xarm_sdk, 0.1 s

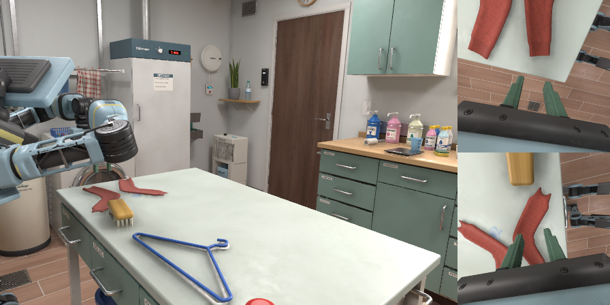R 421 -115 999, -1 -1 -100, -100 -1 1, 36. L 444 130 997, 2 2 -100, -100 -1 -2, 36. Base. Camera 18 -1275 1300, 64 74 -20, 76 -65 3
right.set_servo_cartesian([420.9, -114.8, 998.9, 179.6, -0.4, -89.3])
right.set_gripper_position(279)
left.set_servo_cartesian([444.4, 130.1, 997.3, -178.9, 1.1, -89.5])
left.set_gripper_position(277)
base.move(0.0, 0.0, 0.0)

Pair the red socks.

right.set_servo_cartesian([452.9, -113.5, 991.2, 179.6, -0.3, -88.3])
left.set_servo_cartesian([467.1, 128.2, 990.2, -178.9, 1.1, -88.5])
base.move(0.0, 0.1, 0.0)
